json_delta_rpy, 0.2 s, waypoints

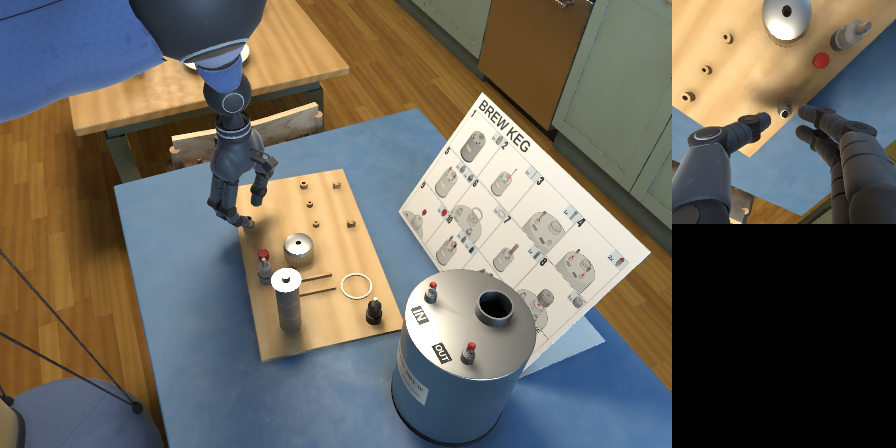R 627 120 78, 0 0 -100, -73 -68 0, 34, tips 0 -29 177, 15 27 178, -15 27 178. Base. Camera 651 -658 845, 13 67 -73, 98 -19 0

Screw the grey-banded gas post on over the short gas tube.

{"arm": {"position": {"x": 0.5, "y": 0.2, "z": -0.8}, "thumb": {"thumb_x": 0.0, "thumb_y": 0.1, "thumb_z": 0.2}, "index": {"index_x": 0.0, "index_y": 0.4, "index_z": -0.1}, "middle": {"middle_x": 0.0, "middle_y": 0.1, "middle_z": -0.1}}}
